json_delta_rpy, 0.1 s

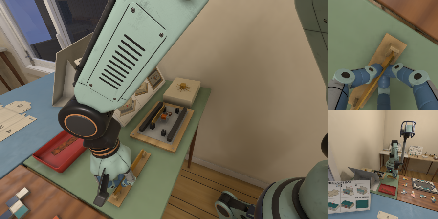R 362 269 840, -1 0 -100, 95 31 -1, 0, tips 0 -10 146, 6 4 145, -5 4 146. Base. Camera 133 328 1255, 53 -56 -63, -74 -68 -2

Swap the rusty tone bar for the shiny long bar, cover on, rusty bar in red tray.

{"arm": {"grip": 0.34, "thumb": {"thumb_x": 0.0, "thumb_y": 1.6, "thumb_z": -2.0}, "index": {"index_x": -1.5, "index_y": -1.2, "index_z": -3.1}, "middle": {"middle_x": 1.4, "middle_y": -0.8, "middle_z": -3.1}}}
